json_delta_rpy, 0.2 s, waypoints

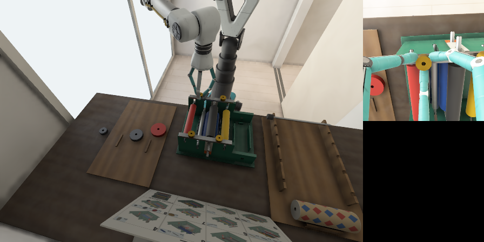R 567 36 147, 0 0 -100, 29 96 0, 21, tips 0 -17 199, 15 8 199, -14 9 199. Base. Camera 1083 241 644, -54 -32 -77, -47 88 -4

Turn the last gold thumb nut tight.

{"arm": {"position": {"x": -0.2, "y": -0.2, "z": 1.1}, "rotation": {"roll": 0.1, "pitch": 0.1, "yaw": 6.5}, "thumb": {"thumb_x": 0.0, "thumb_y": -1.0, "thumb_z": 0.0}, "index": {"index_x": 1.0, "index_y": 0.0, "index_z": 0.0}, "middle": {"middle_x": -1.0, "middle_y": 0.0, "middle_z": 0.0}}, "base": {"forward": -0.2, "left": 0.1, "turn_left": 0.0}}
